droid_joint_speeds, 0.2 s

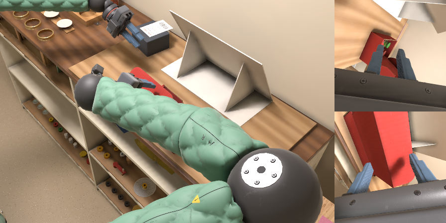R joints 117 20 -106 130 -128 73 20, 619 133 227, 72 26 -64, 64 10 76, 71. L joints 97 79 -102 100 -31 50 27, 761 456 166, 33 -83 -46, 33 -36 87, 26. Torso joints 613. Base. Camera 305 -531 939, 35 59 -72, 87 -50 1

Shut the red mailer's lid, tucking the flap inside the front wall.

[0.00, 0.00, 0.00, 0.00, 0.00, 0.00, 0.00, 0.35, -0.10, -0.11, -0.03, -0.43, 0.54, 0.17, 0.92, 0.76, 0.000, 0.000, 0.000, 0.00]
